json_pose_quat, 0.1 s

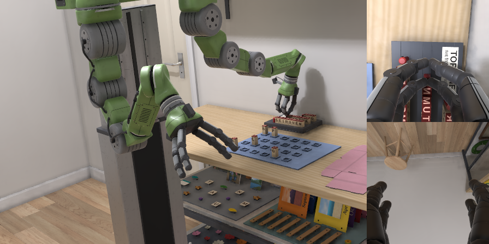R 566 -242 1082, 71 0 -71, 0 100 0, 126, tips 18 -74 147, 18 74 147, -18 74 147, -18 -74 147. L -40 744 864, -28 -1 -96, -6 100 0, 0, tips 18 7 147, 18 -5 147, -18 -7 146, -18 7 147. Base. Camera 1446 -980 1518, -76 58 -28, 63 77 -10
{"right": {"position": [0.566, -0.242, 1.082], "rotation": [0.382, 0.000, 0.924, 0.000], "gripper": 0.126, "thumb": [0.018, -0.074, 0.147], "index": [0.018, 0.074, 0.147], "middle": [-0.018, 0.074, 0.147], "ring": [-0.018, -0.074, 0.147]}, "left": {"position": [-0.040, 0.744, 0.864], "rotation": [0.143, 0.030, -0.989, 0.002], "gripper": 0.000, "thumb": [0.018, 0.007, 0.147], "index": [0.018, -0.005, 0.147], "middle": [-0.018, -0.007, 0.146], "ring": [-0.018, 0.007, 0.147]}, "base": [0.000, 0.000, 0.000]}

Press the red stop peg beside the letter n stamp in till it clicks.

{"right": {"position": [0.566, -0.240, 1.083]}, "left": {"position": [-0.040, 0.741, 0.854], "rotation": [0.147, 0.030, -0.989, 0.009], "thumb": [0.018, 0.003, 0.145], "index": [0.018, 0.000, 0.145], "middle": [-0.018, 0.001, 0.144], "ring": [-0.018, 0.000, 0.144]}}
